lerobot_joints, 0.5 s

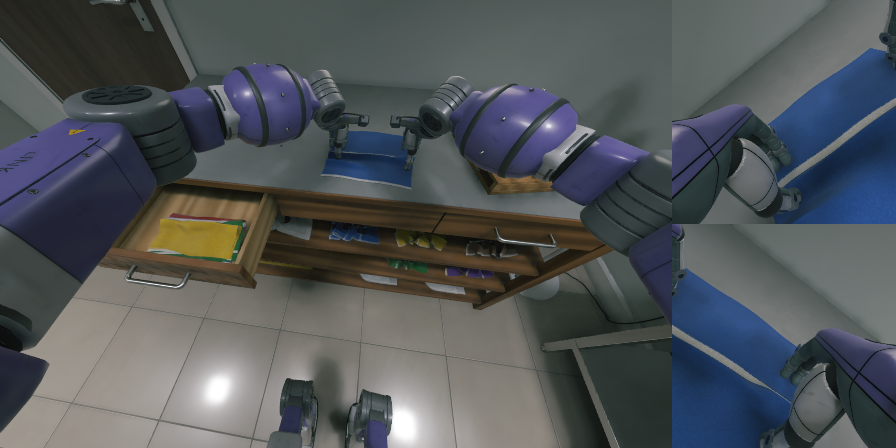R joints 106 26 -83 70 47 -59 53, 697 -113 822, 2 0 -100, 100 0 2, 64, tips 15 7 124, 21 86 125, 4 86 125, -13 87 122. L joints 111 20 -93 63 54 -53 54, 706 73 815, 2 0 -100, -100 5 -2, 28, tips 15 -27 124, 21 -68 125, 4 -70 125, -13 -63 122. Torso joints 358. Base. Head 8 56. Camera 177 10 1225, 55 8 -83, 14 -99 0
{"right_j1.pos": 105.9, "right_j2.pos": 26.0, "right_j3.pos": -83.0, "right_j4.pos": 69.8, "right_j5.pos": 47.3, "right_j6.pos": -59.4, "right_j7.pos": 52.8, "right_grip.pos": 67, "right_thumb_x.pos": 14.9, "right_thumb_y.pos": 7.3, "right_thumb_z.pos": 124.3, "right_index_x.pos": 20.8, "right_index_y.pos": 86.4, "right_index_z.pos": 125.4, "right_middle_x.pos": 4.0, "right_middle_y.pos": 86.3, "right_middle_z.pos": 125.5, "right_ring_x.pos": -12.9, "right_ring_y.pos": 87.4, "right_ring_z.pos": 121.7, "left_j1.pos": 110.8, "left_j2.pos": 19.7, "left_j3.pos": -93.1, "left_j4.pos": 63.0, "left_j5.pos": 53.8, "left_j6.pos": -53.1, "left_j7.pos": 53.9, "left_grip.pos": 29, "left_thumb_x.pos": 15.3, "left_thumb_y.pos": -26.5, "left_thumb_z.pos": 123.9, "left_index_x.pos": 20.9, "left_index_y.pos": -68.4, "left_index_z.pos": 125.1, "left_middle_x.pos": 4.1, "left_middle_y.pos": -69.8, "left_middle_z.pos": 124.6, "left_ring_x.pos": -12.6, "left_ring_y.pos": -63.3, "left_ring_z.pos": 121.9, "t1.pos": 358.1, "forward.pos": 0.0, "left.pos": 0.0, "turn_left.pos": 0.0, "pan.pos": 8.0, "tilt.pos": 56.0}

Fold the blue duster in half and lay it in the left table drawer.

{"right_j1.pos": 105.9, "right_j2.pos": 26.0, "right_j3.pos": -83.0, "right_j4.pos": 69.7, "right_j5.pos": 47.3, "right_j6.pos": -59.4, "right_j7.pos": 52.7, "right_grip.pos": 58, "right_thumb_x.pos": 15.1, "right_thumb_y.pos": 11.2, "right_thumb_z.pos": 124.1, "right_index_x.pos": 20.8, "right_index_y.pos": 82.5, "right_index_z.pos": 125.4, "right_middle_x.pos": 4.0, "right_middle_y.pos": 82.6, "right_middle_z.pos": 125.2, "right_ring_x.pos": -12.9, "right_ring_y.pos": 83.7, "right_ring_z.pos": 121.7, "left_j1.pos": 110.6, "left_j2.pos": 19.7, "left_j3.pos": -93.2, "left_j4.pos": 62.9, "left_j5.pos": 53.6, "left_j6.pos": -52.9, "left_j7.pos": 54.0, "left_grip.pos": 32, "left_thumb_x.pos": 15.3, "left_thumb_y.pos": -23.8, "left_thumb_z.pos": 124.5, "left_index_x.pos": 20.9, "left_index_y.pos": -68.6, "left_index_z.pos": 125.1, "left_middle_x.pos": 4.1, "left_middle_y.pos": -69.7, "left_middle_z.pos": 124.6, "left_ring_x.pos": -12.6, "left_ring_y.pos": -63.2, "left_ring_z.pos": 121.9, "t1.pos": 358.0, "forward.pos": 0.0, "left.pos": 0.1, "turn_left.pos": 0.0, "pan.pos": 8.0, "tilt.pos": 55.9}
